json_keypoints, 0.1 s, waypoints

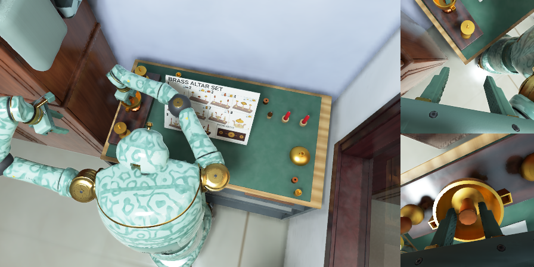R 567 124 143, 0 0 -100, 90 -44 0, 37. L 342 312 410, 13 -29 -95, -92 -39 -1, 58. Base. Camera -115 -197 1444, 35 0 -94, -6 -100 -2
{"right": {"points": [566.7, 123.7, 262.5, 541.2, 136.2, 142.6, 591.9, 111.0, 142.5]}, "left": {"points": [326.4, 346.1, 523.9, 306.3, 296.3, 409.8, 377.6, 326.9, 410.2]}, "base": [0.0, 0.0, 0.000]}

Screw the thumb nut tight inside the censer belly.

{"right": {"points": [566.6, 124.4, 262.8, 538.9, 118.2, 142.8, 594.3, 130.0, 142.7]}, "left": {"points": [327.1, 346.1, 523.5, 306.4, 296.1, 409.7, 377.6, 327.0, 409.6]}, "base": [0.0, 0.1, 0.000]}
